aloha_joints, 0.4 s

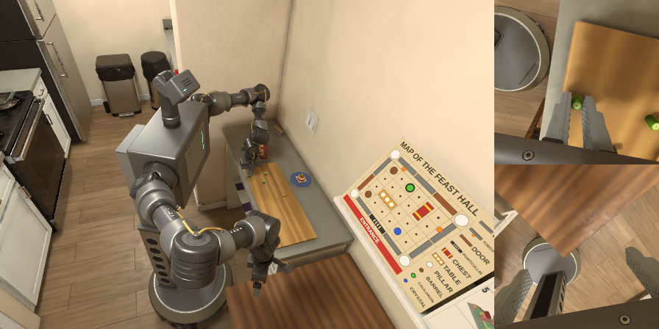R joints -56 134 48 119 -64 12 157, 458 -349 261, 0 0 -100, 0 -100 0, 110. L joints 76 56 -120 129 -59 -32 -87, 303 347 35, 0 0 -100, 89 46 0, 14. Torso joints 928. Base. Camera 461 -805 1217, -11 72 -69, 98 19 4
[1.319, 0.985, -2.100, 2.249, -1.035, -0.556, -1.515, 0.13, -0.983, 2.341, 0.831, 2.078, -1.126, 0.209, 2.745, 1.00, 0.928, 0.000, 0.000, 0.000]

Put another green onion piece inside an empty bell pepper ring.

[1.344, 0.990, -2.097, 2.275, -1.061, -0.545, -1.488, 0.09, -0.983, 2.340, 0.831, 2.078, -1.126, 0.209, 2.745, 1.00, 0.928, 0.000, 0.000, 0.000]
